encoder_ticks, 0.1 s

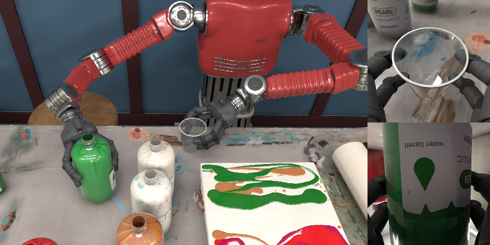R joints 49 61 -14 82 -76 47 48, 722 -469 86, 82 48 -31, -50 86 0, 83, tips 19 -50 147, 18 49 147, -18 45 146, -18 -45 146. L joints 109 13 -102 107 -151 32 -19, 558 -214 54, 43 -80 -42, -88 -47 -1, 62, tips 18 40 146, 18 -38 147, -18 -35 147, -18 37 146. Torso joints 202. Camera 1253 -296 752, -73 6 -68, 3 100 5
2610,2746,1893,2978,1180,2585,2593,83,19,-50,147,18,49,147,-18,45,146,-18,-45,146,3292,2201,887,3261,328,2415,1833,62,18,40,146,18,-38,147,-18,-35,147,-18,37,146,202

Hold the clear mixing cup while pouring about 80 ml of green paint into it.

2598,2788,1897,3028,1166,2580,2624,68,18,-15,140,18,-1,135,-18,-2,132,-18,2,133,3291,2201,887,3262,327,2416,1834,47,18,36,146,18,-30,146,-18,-28,146,-18,29,146,202
